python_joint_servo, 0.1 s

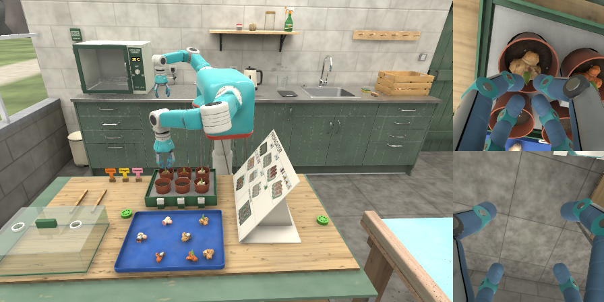R joints 72 101 -62 127 107 -88 -6, 327 -394 245, 0 -1 -100, 64 77 0, 80, tips 0 -46 123, 46 0 123, 0 47 123, -47 0 123. L joints 59 89 -66 131 -92 77 -74, 331 355 126, -1 0 -100, -64 -77 0, 16, tips 0 15 123, 15 0 124, 0 -14 123, -14 0 124. Torso joints 536. Base. Camera 306 1380 692, -21 -87 -45, -97 22 2
right.servo_j([1.265, 1.769, -1.079, 2.225, 1.870, -1.530, -0.101])
right.gripper.move(0.080)
right.move_thumb(0.000, -0.046, 0.123)
right.move_index(0.046, 0.000, 0.123)
right.move_middle(0.000, 0.047, 0.123)
right.move_ring(-0.047, 0.000, 0.123)
left.servo_j([1.025, 1.554, -1.157, 2.283, -1.599, 1.345, -1.293])
left.gripper.move(0.016)
left.move_thumb(0.000, 0.015, 0.123)
left.move_index(0.015, 0.000, 0.124)
left.move_middle(0.000, -0.014, 0.123)
left.move_ring(-0.014, 0.000, 0.124)
torso.move(0.536)
base.move(0.000, 0.000, 0.000)

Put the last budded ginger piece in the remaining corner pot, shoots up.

right.servo_j([1.266, 1.770, -1.078, 2.228, 1.871, -1.530, -0.099])
right.move_thumb(0.000, -0.047, 0.123)
right.move_index(0.047, 0.000, 0.123)
right.move_middle(0.000, 0.046, 0.123)
right.move_ring(-0.046, 0.000, 0.123)
left.servo_j([0.995, 1.704, -1.132, 2.301, -1.529, 1.306, -1.366])
left.gripper.move(0.030)
left.move_thumb(0.000, 0.022, 0.123)
left.move_index(0.023, 0.000, 0.123)
left.move_middle(0.000, -0.022, 0.123)
left.move_ring(-0.022, 0.000, 0.123)
